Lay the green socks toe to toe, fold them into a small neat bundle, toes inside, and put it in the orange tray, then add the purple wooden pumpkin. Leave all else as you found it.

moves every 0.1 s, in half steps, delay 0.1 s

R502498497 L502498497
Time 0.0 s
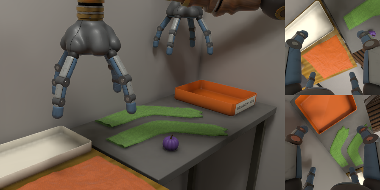C518 R541548547500600500451500413195t500390679i609500679m500609679r391500679e645487541 L475561428500600500549500587195t500610679i610500679m500390679r390500679e579499426

B500505495
B499518483
R499496494 B499534467
L498500489 B500546455
L496500488 B500551450
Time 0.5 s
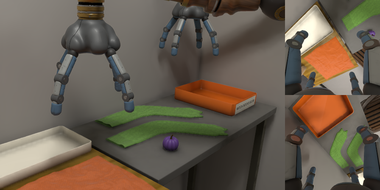C518 R547549546500600499446499416195t500390679i609500679m500609679r391500679e649487534 L474561431500600499553500585195t500610679i610500679m500390679r390500679e578499423

B499550453
B499541461
B500526473
B501510488
hold
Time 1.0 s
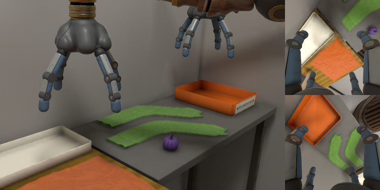C518 R559548536500600500434500425195t500390679i609500679m500609679r391500679e660487511 L470562434500600500566500575195t500610679i610500679m500390679r390500679e572498412

hold
hold
hold
hold
hold
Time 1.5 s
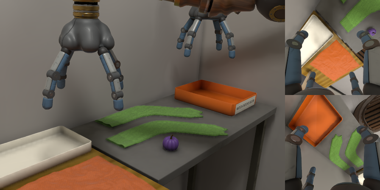C518 R560548538500600500434500425195t500390679i609500679m500609679r391500679e661487511 L471561436500600500566500575195t500610679i610500679m500390679r390500679e572499413

hold
hold
hold
L502500497
R499506494e494510501 L499508494e494508501
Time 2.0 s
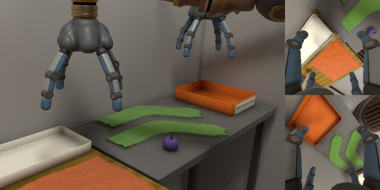C518 R560548538500600500434500425195t500390679i609500679m500609679r391500679e660487511 L470561435500600500566500575195t500610679i610500679m500390679r390500679e572498412

R499522494e494524501 L499524494e493524503
R499540494e494538501 L499540497e494538501
R499550497e496544499 L501550498e496542499
R501546498e496544499 L501548498e496542499
R501540498e494542501 L499542497e494540501
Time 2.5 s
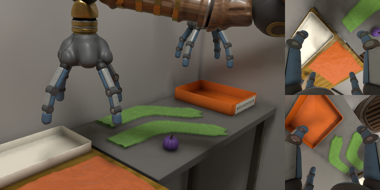C518 R560558537500600500434500425195t500390679i609500679m500609679r391500679e660495510 L470571435500600500566500575195t500610679i610500679m500390679r390500679e572506412

R502538497e494540501 L501538496e496540502
R501538496e494540501 L501538496e496538502
R499538497e494540501 L499540497e496538502
R499532497e495536504 L501534498e495536504
R499518497e495528507 L501518498e497528505
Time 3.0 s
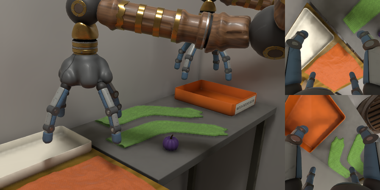C518 R560569538500600500434500425195t500390679i609500679m500609679r391500679e660506510 L470582435500600500566500575195t500610679i610500679m500390679r390500679e572517412

hold
hold
hold
hold
hold
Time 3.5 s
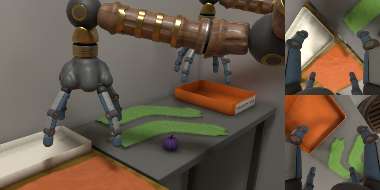C518 R560571537500600500434500425195t500390679i609500679m500609679r391500679e660510511 L470584435500600500566500575195t500610679i610500679m500390679r390500679e572521412

R499500494t500505500i495500500m500495500r505500500 L503500507500504500500t500494500i494500500m500506500r506500500
R498502492500502500500t500511500i489500500m500489500r511500500 L509498516500508500500t500489500i489500500m500511500r511500500
R498502489t500511500i489500500m500489500r511500500 L512498525500512500500t500489500i488500500m500512500r512500500
R496504488500502500500t500509500i489500500m500489500r511500500 L516498533500516500500t500491500i489500500m500511500r511500500
R495504487500504500500t500506500i489500500m500489500r511500500 L517496538500520500500t500494500i489500500m500511500r511500500
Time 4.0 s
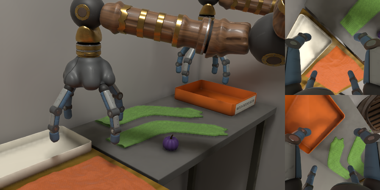C518 R559571536500600500433500426179t500400679i599500679m500599679r401500679e660510510 L472584439500600500570500571179t500599679i599500679m500401679r401500679e573521412

R496506485t500505500i489500500m500489500r511500500 L520496542502520501500t500495500i489500500m500511500r511500500
R494506484500504500500t500505500i489500500m500489500r511500500 L520496545503520499500t500495500i489500500m500511500r511500500
R495506482500504500500t500507500i489500500m500489500r511500500 L518496544501522498500t500493500i489500500m500511500r511500500
R494508481502506501500t500508500i489500500m500489500r511500500 L518496544500522500500t500492500i489500500m500511500r511500500
R492510480502506501500t500509500i489500500m500489500r511500500 L518496544502522501500t500491500i489500500m500511500r512500500
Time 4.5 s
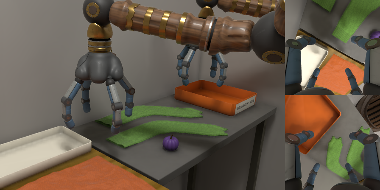C518 R558574533500600499430500428150t500411679i581500679m500581679r419500679e659513509 L477583452500600499584500555150t500588679i581500679m500419679r419500679e574520413

R490512479500506500500t500509500i489500500m500489500r511500500 L520494545503520499500t500491500i488500500m500512500r512500500
R490514479500506500500t500509500i489500500m500489500r511500500 L521494543501520498500t500491500i488500500m500512500r512500500e498484513
R489514480500506500500t500509500i488500500m500488500r512500500 L520496545500522500500t500491500i488500500m500512500r512500500e497484515
R490514483500506500500t500509500i488500500m500488500r512500500 L520496545500522500500t500491500i488500500m500512500r512500500
R489514485501506498500t500509500i488500500m500488500r512500500 L520496542502520501500t500490500i488500500m500512500r512500500
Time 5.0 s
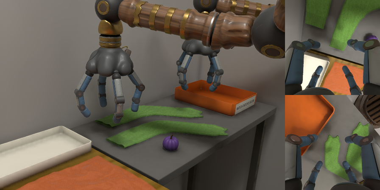C518 R555578528500600500426500433119t500426679i565500679m500565679r435500679e657516507 L483582465500600499593500536118t500574679i564500679m500436679r436500679e574517415

R490514486t500511500i487500500m500487500r513500500 L518494544503520499500t500489500i488500500m500512500r512500500
R492514487500504500500t500512500i487500500m500487500r513500500 L518496544501522498500t500488500i487500500m500513500r513500500
R491514492t500512500i487500500m500487500r513500500 L518496544500522500500t500488500i487500500m500513500r513500500
R492512494500504500500t500513500i487500500m500487500r513500500 L517500546502522501500t500487500i487500500m500513500r513500500
R495510497502504501500t500513499i487500499m500487499r513500499 L516502545503520499500t500487500i487500500m500513500r513500500
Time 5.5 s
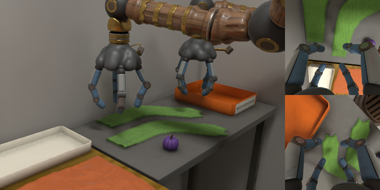C518 R552582526500600500423500436083t500443679i546500679m500546679r454500679e654518505 L488581478500600499599500517082t500556679i545500679m500455679r455500679e573515418

R495508497t500513499i487500499m500487499r513500499 L511508541503514499500t500487500i487500500m500513500r513500500
R495508497500502500500t500513500i494500500m500494500r506500500 L506512541502508501500t500487500i494500500m500506500r506500500
R494508498t500512500i495500500m500495500r505500500 L500514532t500487499i494500499m500506499r506500499
R494508498t500511500i496500500m500496500r504500500 L497516522t500493499i497500499m500503499r503500499
R496508499t500502499i494500498m500494498r506500498 L495518514t500495498i488500496m500512496r512500496
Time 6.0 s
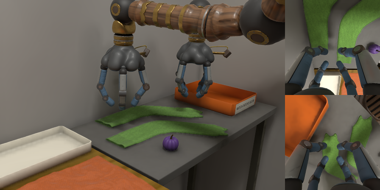C518 R551585526500600500422500438050t500463679i533500679m500533679r467500679e653520504 L489585489500600499600500507048t500536679i532500679m500468679r468500679e569511420

R497508501t500507497i484500494m500484494r516500494 L493518510t500499500i498500500m500502500r501500500
Rt500504500i499500500m500499500r501500500 Lt500497501
R499500497t500505499i496500498m500496498r504500498
Rt500497502i507500503m500507503r493500503 L501498496t500499500i499500500m500501500r501500500
Rt500500501 Lt500498500i501500500m500499500r499500500
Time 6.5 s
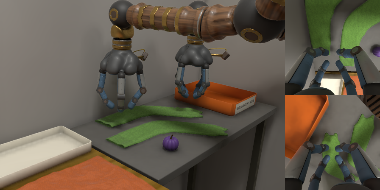C518 R550587526500600500422500438035t500471678i525500677m500525677r475500677e652520504 L488588492500600500600500507041t500532679i529500679m500471679r471500679e566511421

hold
hold
R499496497 L501498496
R499496494 L499498494
hold
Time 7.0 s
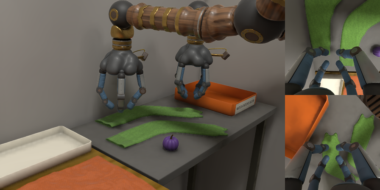C518 R550586526500600500422500438039t500471679i529500679m500529679r471500679e652520504 L488588491500600500600500507040t500530679i529500679m500471679r470500679e566511421

hold
hold
R503514499 L491510506500502500500
R505532503 L480526515
R505548506e498506492 L474538521e439476512
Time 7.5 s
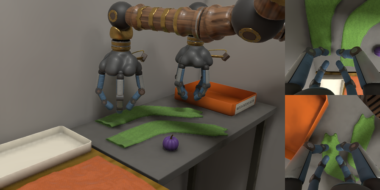C518 R550589526500600500422500438039t500471679i529500679m500529679r471500679e652520503 L487590493500600500600500507040t500530679i529500679m500471679r470500679e564510421

R505552506502502501500e497508491 L474544521e434474508
R503544502e497510491 L479542517e439482504
R503534499 L487536508
R503522499 L494524505
R504516498 L497516501
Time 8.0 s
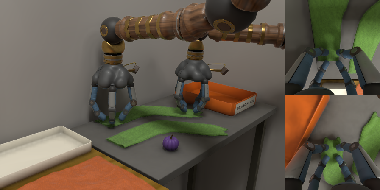C518 R551601528500600500421500438039t500471679i529500679m500529679r471500679e652523501 L481601497500600499600500507040t500530679i529500679m500471679r470500679e551506422

R501514498 L499514497
R499512497 L501514498
R499506497
L501506496
R499504497i501500501m500501501r499500501 Li501500501m501499501
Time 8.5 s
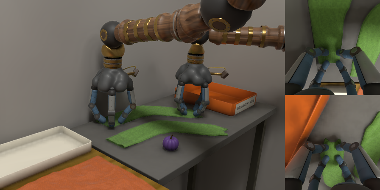C518 R551604528500600500421500438039t500471679i529500678m500529678r471500678e652524500 L481604498500600500600500507038t500529679i529500678m499471678r470500678e547506422

Lr500500501
Rt500502500i499500501m500499501r501500501 Lt500498501i499500501m501501501r502500501
Rt500505500i496500500m500496500r504500500 Lt500496500i496500500m501503500r504500500
Ri495500500m500496500r505500500 Lt500495500i496500500m500504501r505500500
Rt500505500i495500500m500495500r505500500 Lt500495500i495500500m500504501r505500500
Rt500505500i496500500r504500500 Lt500496500i496500500m500503500r504500500
Ri496500500m500496500r504500500 Lt500496500i496500500m500504500r505500500
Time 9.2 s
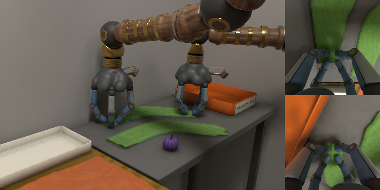C518 R551604528499600500421500438027t500477679i523500678m500523678r477500678e652524500 L481604498500600500600500507026t500523679i524500679m500477678r476500679e547506422

Rt500505500i496500500m500496500r504500500 Lt500496500i495500500m500504500r505500500
Rt500504501i496500501m500496501r504500501 Lt500496501m500503501
Rt500504500i497500501m500497501r503500501 Lt500496500i496500500m500503501r504500500
Rt500505500i496500501m500496501r504500501 Lt500496500i496500500m500503501r504500500
Rt500506500i495500500m500495500r505500500 Lt500495500i496500500m500504500r505500500
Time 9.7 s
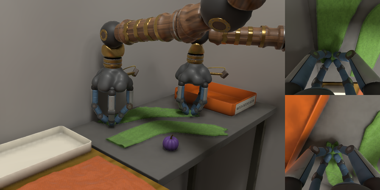C518 R551604528499600500421500438015t500483679i517500679m500518679r483500679e652524500 L481604498500600500600500506014t500516679i518500679m500483678r482500679e547506422

Ri495500500m500495500r505500500 Li496500500m500504500r505500500
Rt500506500i495500500m500495500r505500500 Lt500496500i496500500m500504501r505500500
Rt500502499i494500500m500494500r506500500 Lt500501500i495500500r505500500
Ri498500499m500498499r507499499 Lt500500499i494500499m500505500r501500499
Rt500509496i491500495m500491495r509499495 Lt500500499i493500499m500500499r501500499
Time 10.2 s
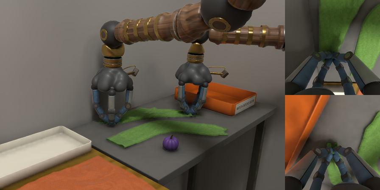C518 R551603528499600500421500438008t500486681i514500681m500514681r487500681e652524500 L481603498500600500600500507007t500514680i514500680m500487679r486500680e547506422

Rt500518491i479500487m500479487r520500487 Lt500498499i497500498m500502499r503499498
Rt500525485i468500478m500469478r530500478 Lt500490495i486500491m500513492r516499492
Rt500526483i466499475m500466475r533499475 Lt500482490i475500483m500525485r527499484
Rm500466476 Lt500477485i467500476m500532477r534499476
R502504497 L502504494
R503486492r532499476 L504488491i468500477
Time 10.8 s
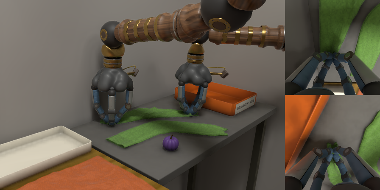C518 R551603528499600500421500438005t500489680i513501680m500514680r489501679e652524500 L481604498500600500600500507004t500513679i512500679m500489678r487500679e547506422

R506464485 L506466485501502498500
R508438474500502500500 L511440476t500479486i470501478m499529479
R511424462 L515426467500502500500
R518434445500502500500 L525434452
R521452430499502497500e517504492 L531452437497502501500e561520488
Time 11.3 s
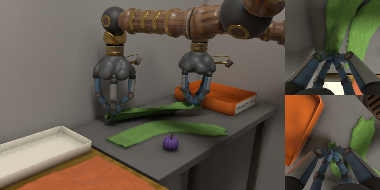C518 R553590522499600500421500439005t500489680i513501680m500514680r489501679e655524500 L483591493500600501600500505002t500512678i510499678m500490678r487500679e559509422

R524476419499502497500e518512484 L537476428e561528478
R524494415498502499500e521522473 L537496424498502499500e555538470
R526518416498502499500 L535522424
R525534425499502497500 L530540431497502498500
R518550438498502499500 L523552445497502498500
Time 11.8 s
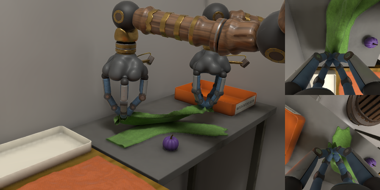C518 R560588501500600501420500441005t500489680i513501680m500514680r489501679e663529494 L493589474500600501600500503002t500512678i510499678m500490678r487500679e577519413

R512556455498502499500 L514554461498502499500
R509546472 L508544474
R507530483 L506530485
R505522486 L503520488
R503518488 L503518488
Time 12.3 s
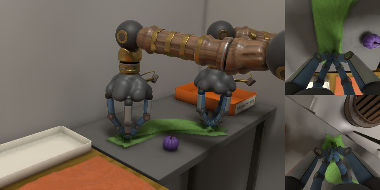C518 R563600492500600500419500442005t500489680i513501680m500514680r489501679e666534486 L496601467500600500600500502002t500512678i510499678m500490678r487500679e580527405

R503510492
L501502496
hold
hold
R502498497t500522485i470499478m500469478r529499478 L501500496t500482488i474501480m500526481r530500479
R505498496t500501495i492499491m500491491r507499491 L499498494t500501496i495501492m500503494r508500491
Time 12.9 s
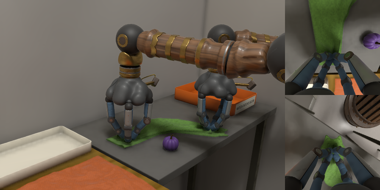C518 R563602491500600500419500442005t500489680i513501680m500514680r489501679e667535485 L496602466500600500600500502002t500512678i510499678m500490678r487500679e580528404

R508498496t500472501i524499500m500524500r471499501 L497498493t500524500i522501501m500478501r476500500
R509498497t500463500i538500500m500541501r465500501 L497498493t500536502i545500504m500458502r462500500
R509496497i539500502m500540502r467500502 L496498495t500530502i540500503m500457503r461500502
R507492497t500480499m500524500r476500500 L496494495t500521500m500473501
R502478497t500492499i510500500m500508499r488500500 L498478496r490500500
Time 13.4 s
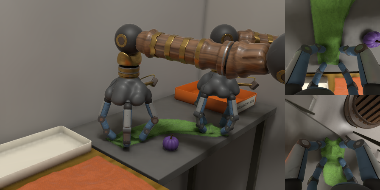C518 R565602490500600500419500441076t500453679i547500679m500549679r457500679e669534485 L495602465501600500600499502074t500546679i548500680m500453679r453500678e580529404

R501458498r493500500 L501456498t500505500e507486514
R500432500 L507434500i501500500e513480521
R500416507500502500500e492468543 L516422501500504500500e515480517
R496418538500512500500e488452560 L537430510499516502500
R489430573500522500500e481458552 L559450521499526502500
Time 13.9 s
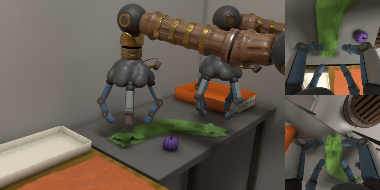C518 R565586492500600500418500443086t500448679i553500679m500553679r447500679e669531490 L498587465500600501600500499086t500553679i553500679m500447678r447500678e583526406

R485456601500528500500 L573474528497532501500
R483478617500530500500 L579490530497534501500
R484490622500530500500 L586498530500536500500
R484492622502530501500 L586500530500536500500
R484494620502532501500 L585502529500534500500e531500487
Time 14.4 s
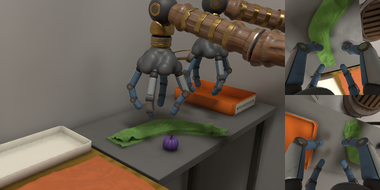C518 R561578522501600499406500467086t500448679i553500679m500553679r447500679e663522500 L518582474499600500595501468086t500553679i553500679m500447678r447500678e593527402

R486494616502530501500 L585502529500534500500
R489494601504526501500 L585500531500534500500
R490494583504520501500 L585500531500534500500
R492494562503516502500e475474522 L585498529500534500500
R494496544502512501500 L585500529500534500500
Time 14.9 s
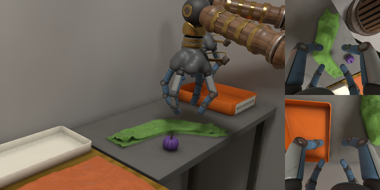C518 R558577548501600499401501489086t500448679i553500679m500553679r447500679e653515508 L539583482497600500582502442086t500553679i553500679m500447678r447500678e601529397

R499498523 L584506526500534500500
R500498507503502499500 L582514522500532500500e521496497
L575526515500524500500e522498493
L565534508500516500500
R501498496502500501500 L548536501
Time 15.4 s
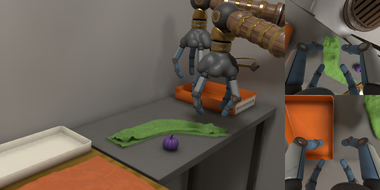C518 R557576555501600500400501494086t500448679i553500679m500553679r447500679e651512510 L563587489496600500560502420086t500553679i553500679m500447678r447500678e607529394

L532532495501502498500
L518518495
L505504496
hold
L499498497
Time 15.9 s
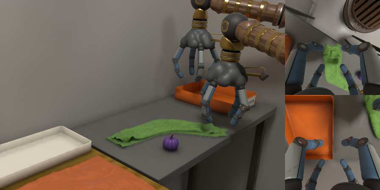C518 R557576554500600500400500494086t500448679i553500679m500553679r447500679e651512510 L569593489497600500558502419086t500553679i553500679m500447678r447500678e608530391

L499500497t500498500i498500500m500501500r501500500
L499510497t500495500i496500500m500504500r504500500
L501522496i496500500
L501532496t500496500i496500500m500504500r504500500
L499536494t500496500i496500500m500504500r504500500
L499530494t500496500i496500500m500504500r504500500
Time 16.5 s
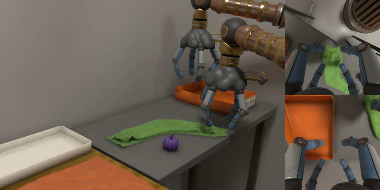C518 R557576554500600500400500494086t500448679i553500679m500553679r447500679e651512510 L569598489497600500558502419078t500548679i549500679m500451678r451500678e607531391

L501520496t500496500i496500500m500504500r504500500
L501514498t500496500i496500500m500504500r504500500
L499512497t500496500i496500500m500504500r504500500
Lt500496500i496500500m500504500r504500500
L498504496t500496500i496500500r504500500
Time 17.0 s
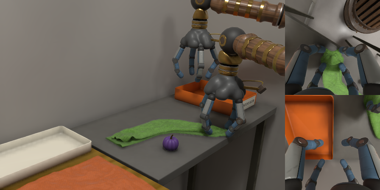C518 R557576554500600500400500494086t500448679i553500679m500553679r447500679e651512510 L569604489497600500558502419066t500542679i543500678m500456678r457500678e606532390

L497504498t500496500i496500500m500503500r504500500
L495504497t500496501i496500501m500503501r504500501
L495504497t500496500i496500500m499503501r504500500
L495504497t500495500i496500500m499503501r504500500
L494504498t500495500i495500500m499504501r505500500
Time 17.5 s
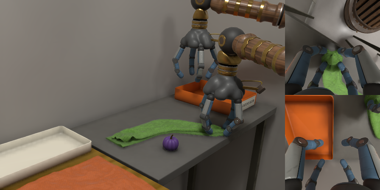C518 R557576554500600500400500494086t500448679i553500679m500553679r447500679e651512510 L568604489497600500558502419055t500535679i538500679m501461678r462500679e605532390

Lt500495500i495500500
L495504497t500495500i495500500m499503501r504499501
L495504497t500495500i495500500m499504500r504499500
L495504497t500495500i495500500r504499500
L495504497t500495500i495500500m499503501r504500500
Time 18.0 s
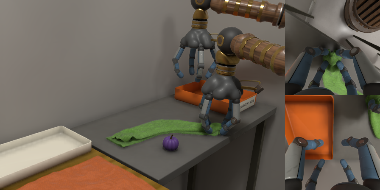C518 R557576554500600500400500494086t500448679i553500679m500553679r447500679e651512510 L567604490496600500558502419042t500528679i532500679m501467678r468501679e605532390

L495504497t500495500i495500500m499503501r504500501
L495504497t500495500i495500500m499503501r504500501
L495504497t500495500i495500500m499503501r504499500
Lt500495500i495500500m499503501r505499500
L497504498t500495500i494500500m499503501
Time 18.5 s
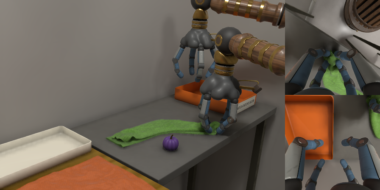C518 R557576554500600500400500494086t500448679i553500679m500553679r447500679e651512510 L566604490496600500558502419027t500520679i524500679m501474678r475501679e604532391

L495504497t500494500i494500500m499504501r504500501
Lt500494499i494500499m499504500r505500500
L498506496t500493499i493500499m499504500r505500500
Lt500493499i492500499m499505500r506500500
L499504494t500498499i497500499m499500500r505500500
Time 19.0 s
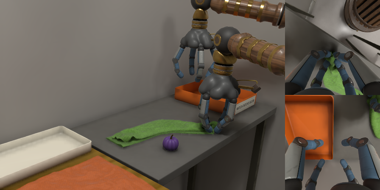C518 R557576554500600500400500494086t500448679i553500679m500553679r447500679e651512510 L565603490497600501558502419017t500515680i519500680m501478679r481500679e604532391

L496490495r506500499e503492509
L491470496r507500499e505488513
L484456499502496487500r507500499e499482523
L479454498502490472500r507500499
L475456498501486467500r508500499
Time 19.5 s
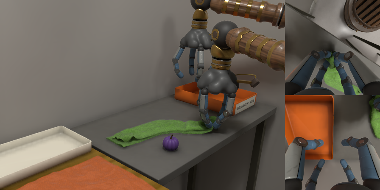C518 R557576555500600500400500494086t500448679i553500679m500553679r447500679e651512510 L564599490498600500559502419018t500514680i519499680m500477679r486500680e605531393

L472458498501486467500r510500500
L468464497501488467500r511500499
R501498496 L463470497502488465500t500495497i492501496m500506497r512500495
R504500481500498500500 L458476498502488465500t500486492i480501489m500518491r522500484
R505502460500496500500 L453482497501488467500t500479487i469501480m500528483r532500474
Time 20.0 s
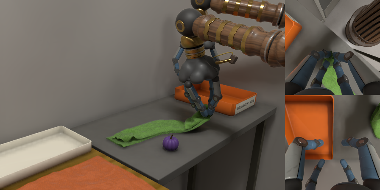C518 R557576554500600500400500494086t500448679i553500679m500553679r447500679e651512510 L556588490531595504566482427017t500514680i519499680m500477679r491500683e598524404

R510502436500492500500 L453488497503488468500t500477485i465501476m499531480r535500471
R515504418500490500500 L453494497504486466500i466501477m499529481
R517506405500488500500 L451500498502486465500
R517506400498488499500e527528470 L451504498501488467500m499528482r534500473
R517508400498488499500e526526472 L453514497503488468500
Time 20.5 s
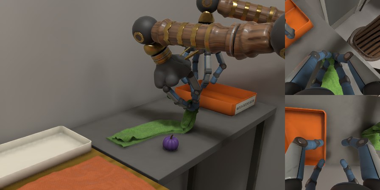C518 R560578537499600501401499487086t500448679i553500679m500553679r447500679e658520503 L544585491559580511565461435010t500511678i517498679m501481677r492500681e582518414

R517512400498488499500e523528470 L458522498504486466500
R514522401498486499500 L462530496503486468500
R508532406498486499500 L466534496504486469500
R504544423498490499500 L473534496504488473500
R500550440499492497500 L479530498502492479500
